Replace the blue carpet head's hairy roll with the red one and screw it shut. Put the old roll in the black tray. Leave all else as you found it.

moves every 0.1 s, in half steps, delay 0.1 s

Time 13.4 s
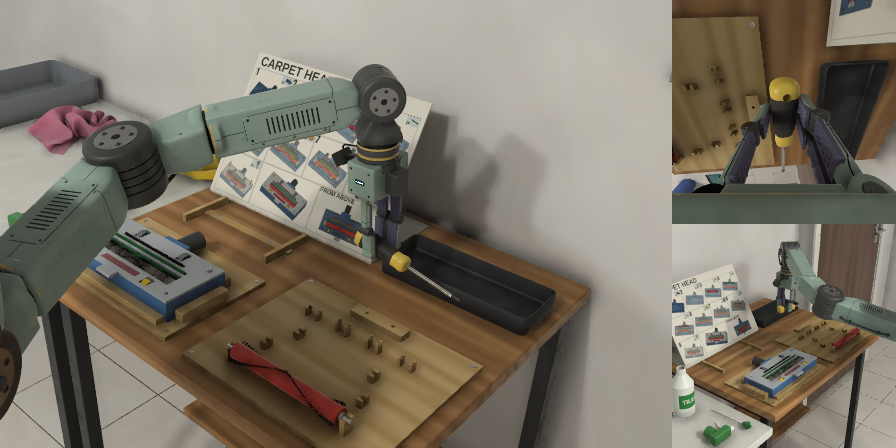C530 R521647505506600504571492570032e432606480

R455450473534558513500
R452446470536560514500
R452446470536560514500
R455448471536560514500
R453446472536562514500e435464492
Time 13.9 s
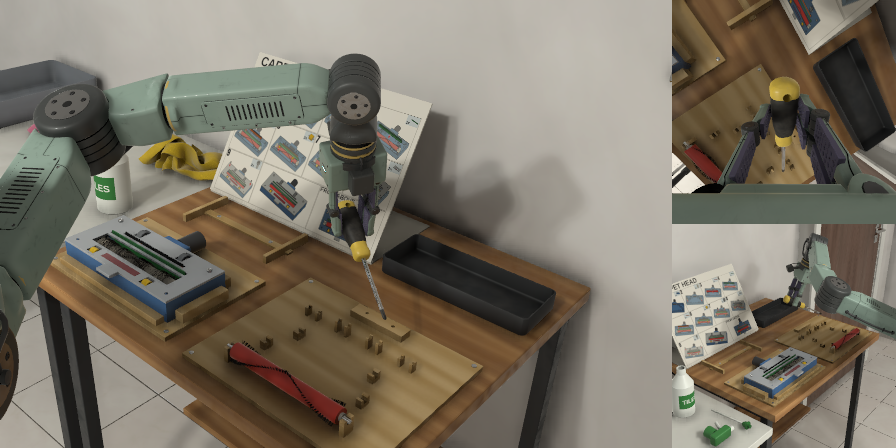C530 R508633497506593537598488515032e414591479

R450450477535560511500e421476493
R446458486534560505500e404510503
R443470501529558491500e382556512
R436478515525558482500e352586509
R432484524521558475500e335592486
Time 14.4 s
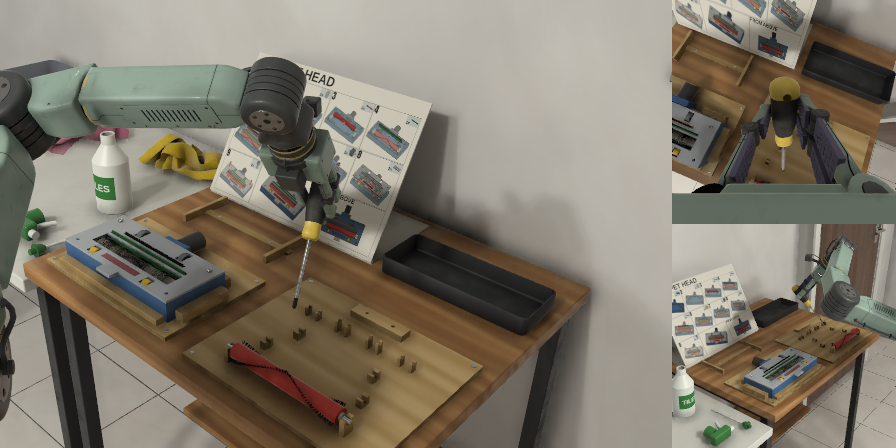C530 R495622493527579555593494463032e393594480

R430486526518558471500e329612467
R430486528518558469500
R430488528518558469500
R432486526518556469500
R430486526518558469500
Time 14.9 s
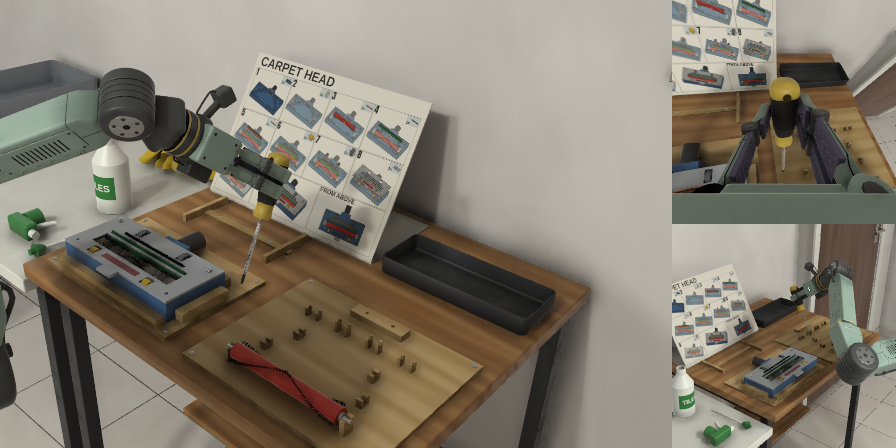C530 R475618500575554539553486416032e349634468

R430486526518556469500
R436488525518552471500
R445492521515546476500
R455494516512540481500
R464496512509532486500
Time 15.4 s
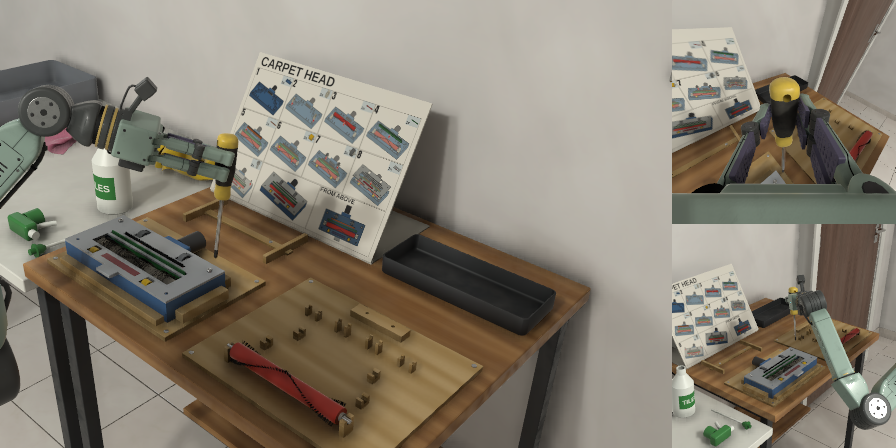C530 R458615506595530508510493401032e349659460

R474500510508526488500
R483512508505518493500
R493524504501510496500
R496528501
R498526500500502500500
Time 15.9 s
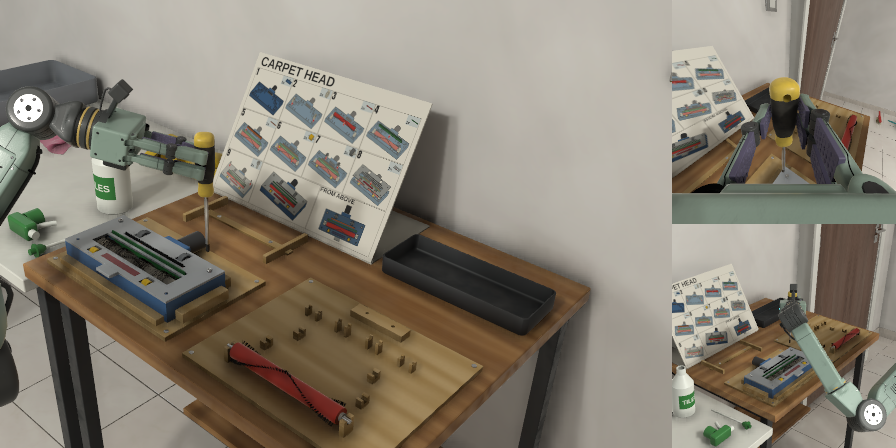C530 R451616508597520490490500401032e354666460

R500516500
hold
hold
hold
hold
R503502493500500500505
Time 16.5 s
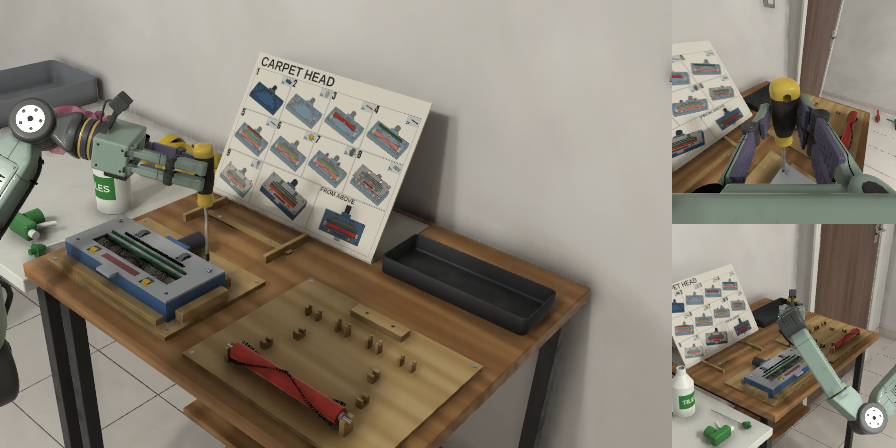C530 R451620508597520489489500401032e354668459

R504504489
R504504489
R502504491
R501506496
R502508498
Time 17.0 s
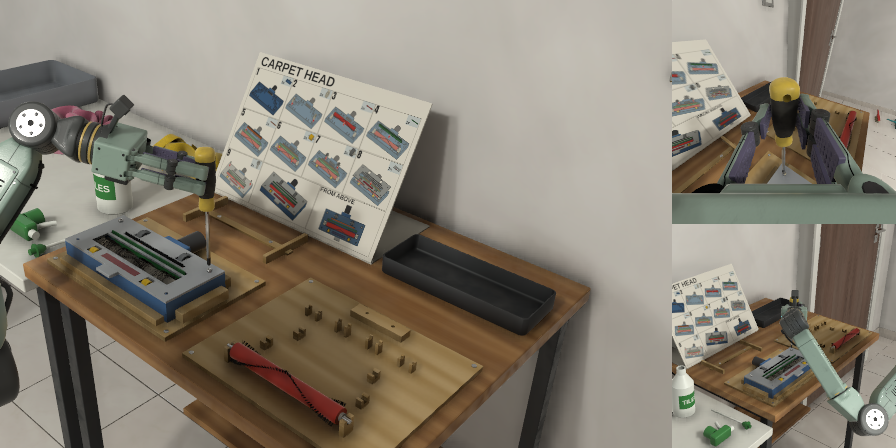C530 R452621506597520489489500401033e354670458

R500512498
R500514500
R500508500502500508500
R502506500502500516500
R500506502502500528500
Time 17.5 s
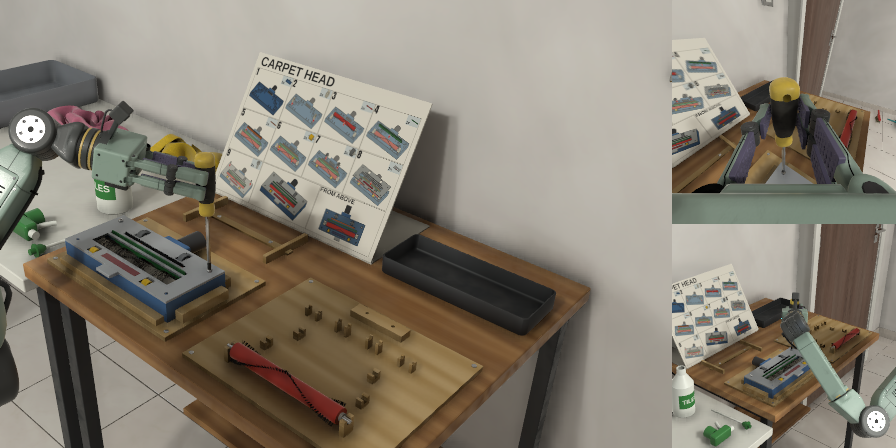C530 R452623506597522489489501401033e354669458

R500506502502500536500
R502504500504500544500
R502504500504500544500
R502504500502500545500
R502504500502500545500
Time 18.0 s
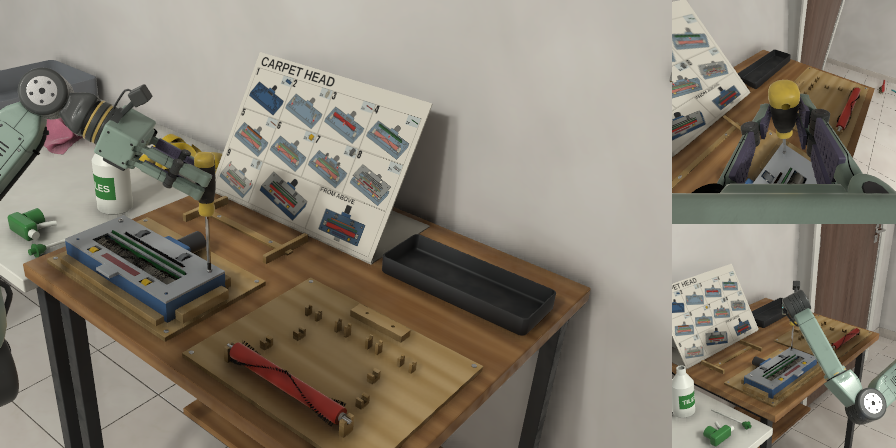C530 R452622506587549491489501401033e350652464

R502504500504500544500
R504504499504500544500
R502504500502500545500
R502504500502500545507
R502506500504500546500
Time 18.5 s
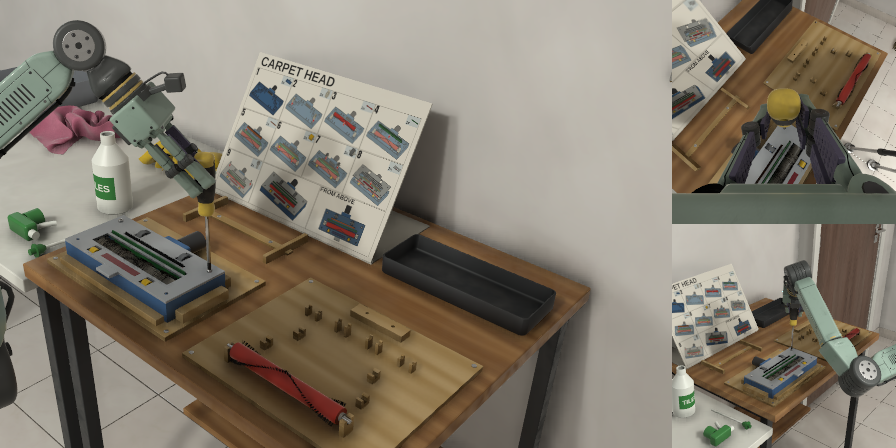C530 R453622506563578493489501401032e353628471

R504506501504500544500
R504506501504500544500e540402505
R504506501504500544500e541402499
R502508500506498546500
R502508500505498542500
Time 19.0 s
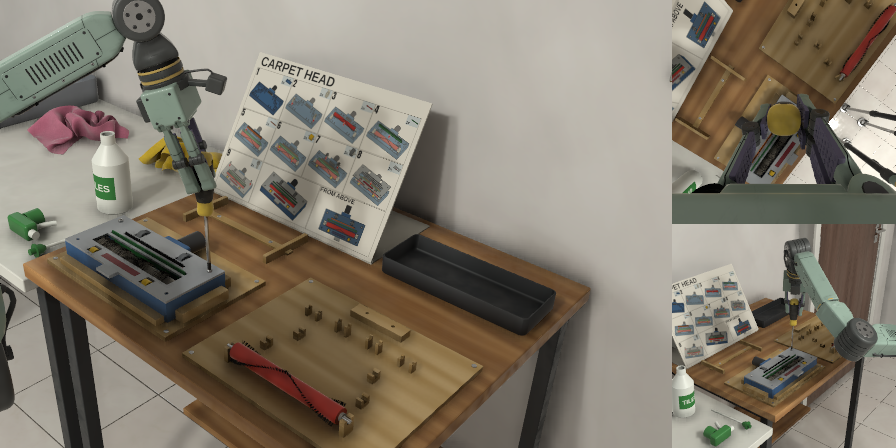C530 R454621506524597497488500401032e366600474

R502506502504500536500
R502506502503500530500
R502506502502500518500
R500504500
hold
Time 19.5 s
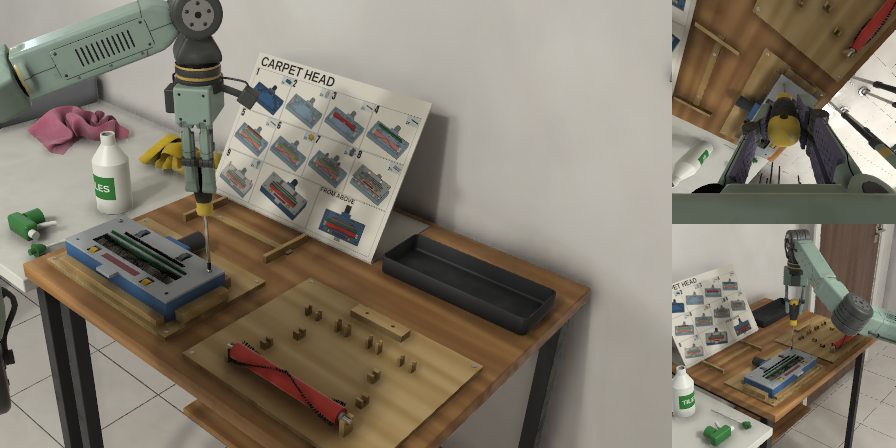C530 R454622506500600500489500401031e376592475

hold
hold
R500504502500476500490
R500504502500450500500
R500504500500424500500
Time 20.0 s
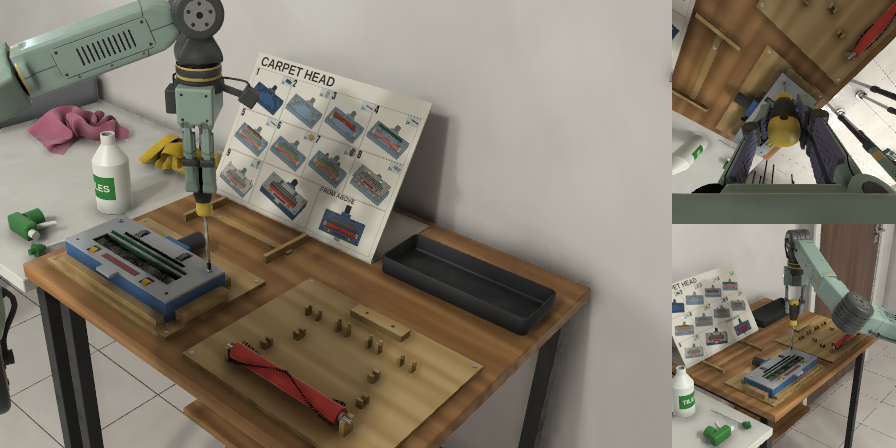C530 R454622506500600499506499400031e375591474

R500504500502406500500
R500504500502398500500
R500504502500396502500
R502504502500396502500e501488494
R500504502502394502500e500498498
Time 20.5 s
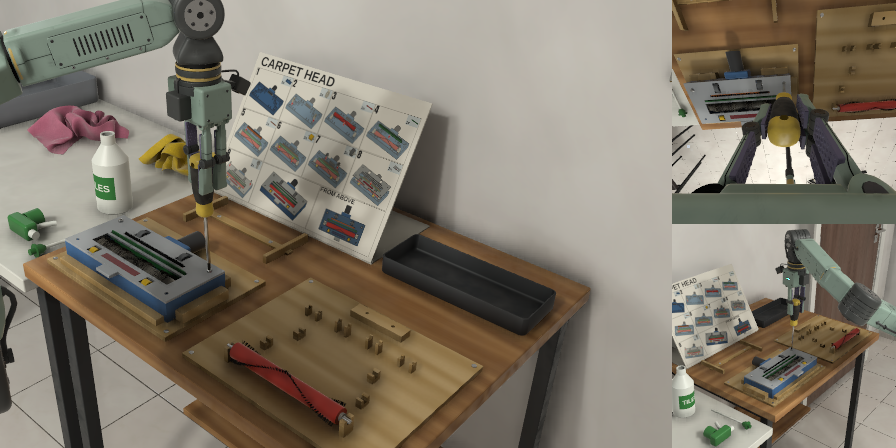C530 R454622505500600499577499436031e374584470

R498502502502394502500e498504502
R498502502502396502500e500498498
R500502502502396502500e500500500
R498502502502396502500e500496498
R498502502500396502500e500500500
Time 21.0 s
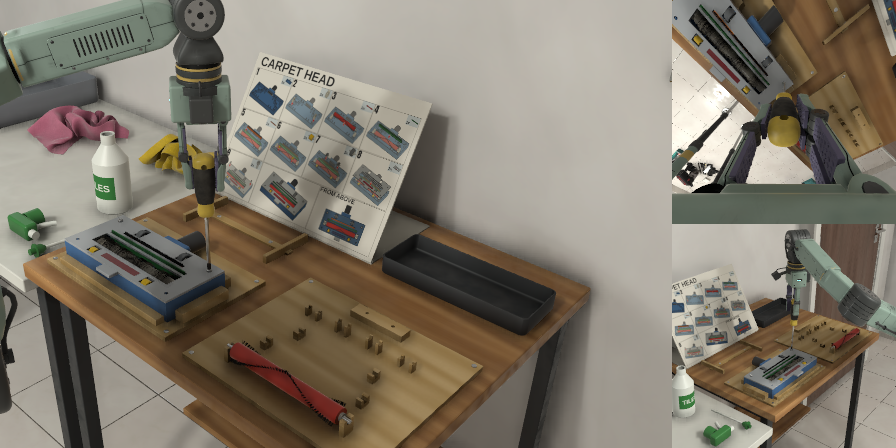C530 R454622505501600499596499527031e374585471

R498502502500396502500
R500502500501394504500e502496498
R498502500501394504500e502494498
R498502500500392502500
R498502500500390502500e501476485
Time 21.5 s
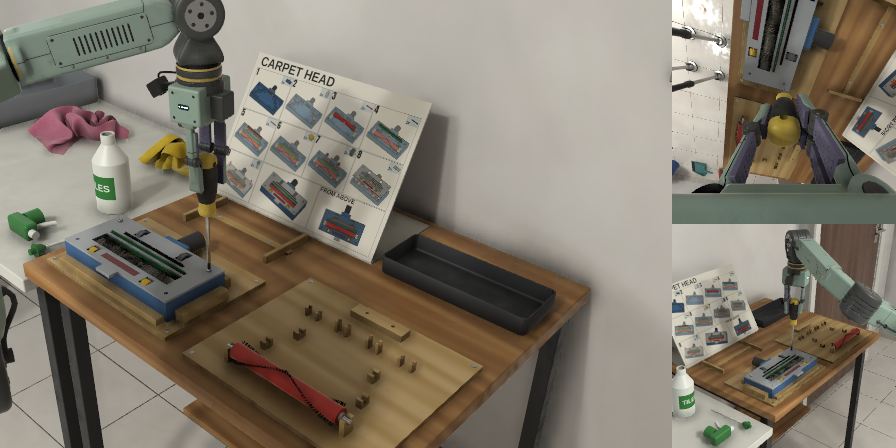C530 R454622506501600500532500595031e374584470

R500494500500434502500e506496499
R500488500498480502500
R500488500500502502500e508506506
hold
hold
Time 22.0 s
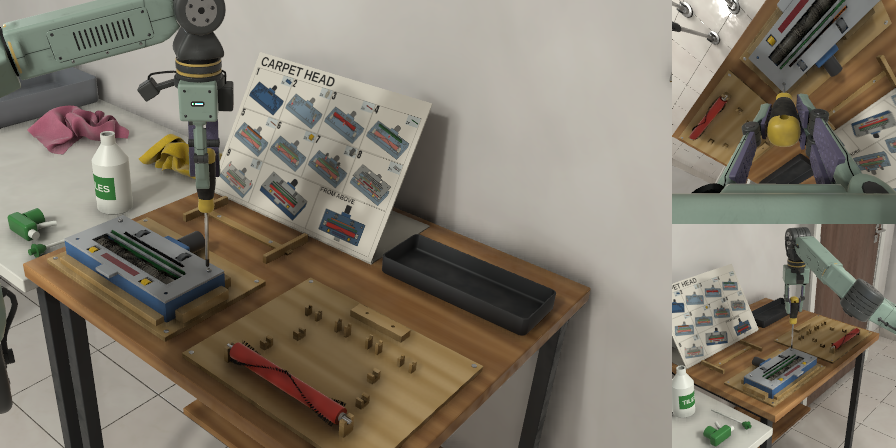C530 R454620506500600500494500600031e375582469

hold
R500500500500548500500
R500500500500598500500
R500500500500616500500
R500500500500614500500
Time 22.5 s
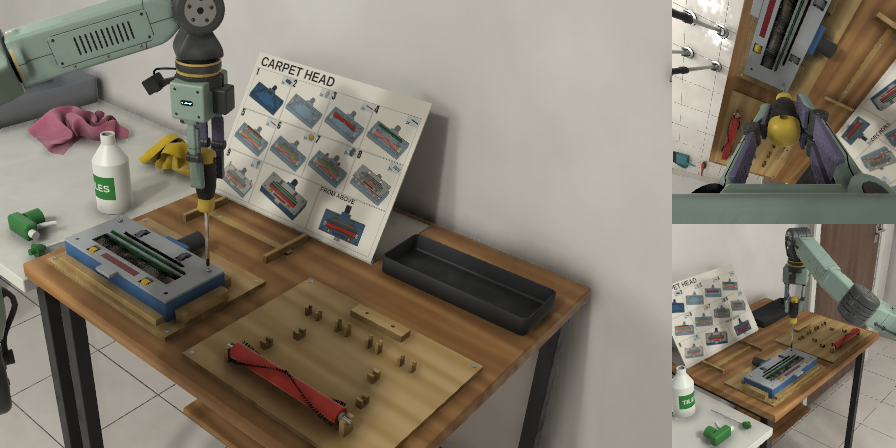C530 R454620506500600500539500592031e375585471

R500500500500614500500
R500500500500614500500e505520513
R500500500500616502500e504510507
R500500500500616502500e502498500
R502500500500616500500e502500500
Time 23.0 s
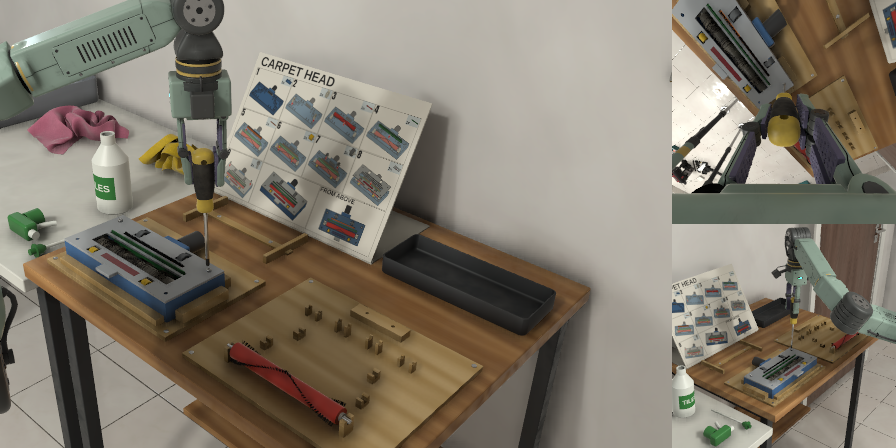C530 R454620506500600500600500501031e376592475

R500498500500614500500e500504502
R500498500500616500500e500500500
R500500500500614500500e500500500
R500500500500614500500e500496498
R500500500498616500500e500500500
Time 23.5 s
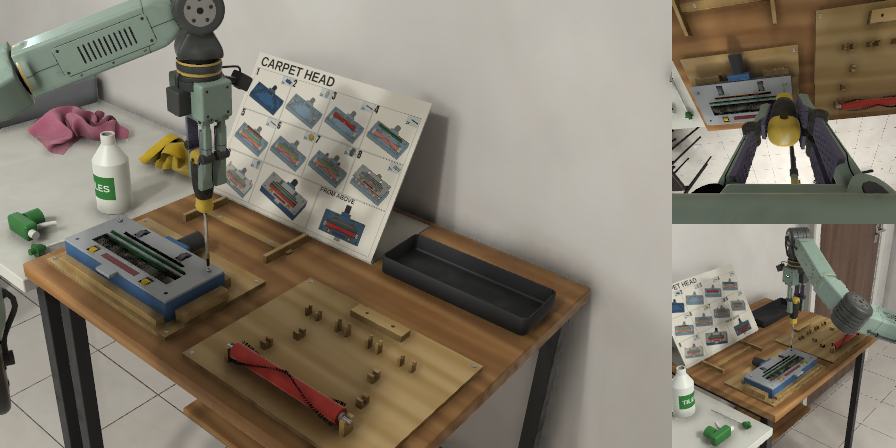C530 R454620506500600500550500414031e376592475

R500498500498616500500e500496498
R500500500500614500500
R500500500500614500500e498498498
R500500500500616500500
R500498500500616500500e499492496
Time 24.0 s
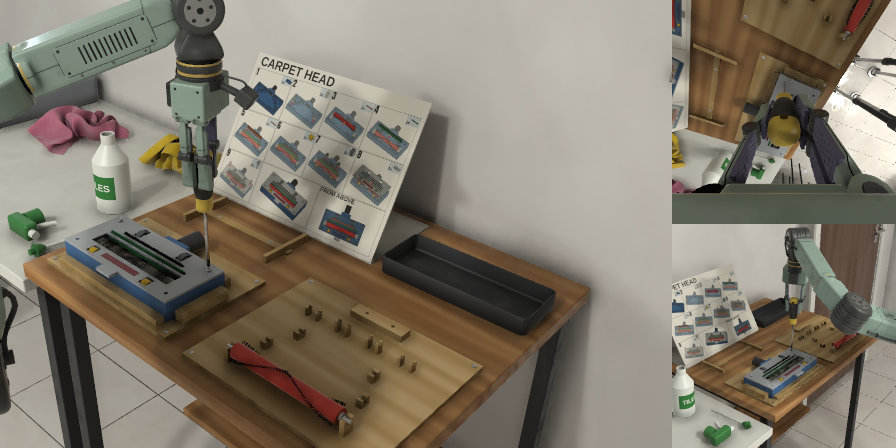C530 R454620506500600500458500409031e376592475

R500500500500612500500
R500500500500612500500e500496498
R500500500498612500500e502498500
R500498500500592500500
R500498500500566500500e500504502
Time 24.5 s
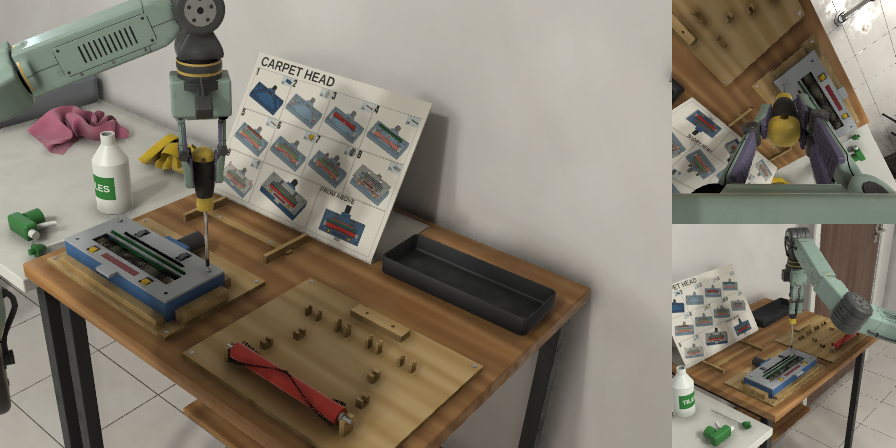C530 R454620506500600500400500496031e376593475

R500500500500534500500
R500500500500512500500
hold
R500500500
hold
R500504498
